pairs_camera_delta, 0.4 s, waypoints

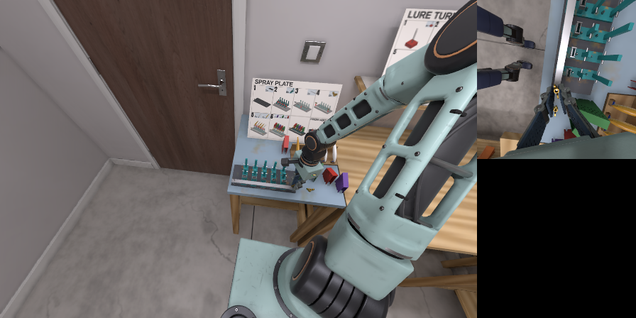R 242 107 762, 0 59 81, -29 -78 56, 13. Base. Camera 741, 0 -59 -81

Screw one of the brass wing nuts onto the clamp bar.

position x=+0 y=+4 z=+6 rotation rx=+0.0 ry=+0.0 rz=-0.1 grip=-13 | base forward=+0 left=+0 turn_left=+0.0
